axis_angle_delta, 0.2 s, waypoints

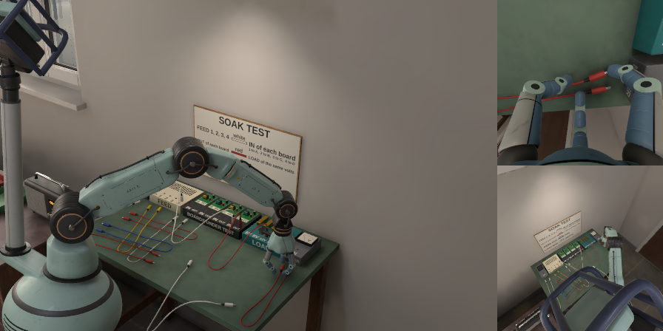R 450 -420 25, 0 -1 -100, 80 -60 0, 47, tips 0 -21 146, 47 27 147, -16 10 146. Base. Camera -796 -1133 1131, 74 51 -45, 58 -81 3

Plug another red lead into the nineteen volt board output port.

position: -0.4 -0.2 2.1; rotation: 0.21 -0.98 0.00 0.5; thumb: 0.0 0.0 0.0; index: 0.0 0.0 0.0; middle: 0.0 0.0 0.0
base: 0.0 0.0 0.0
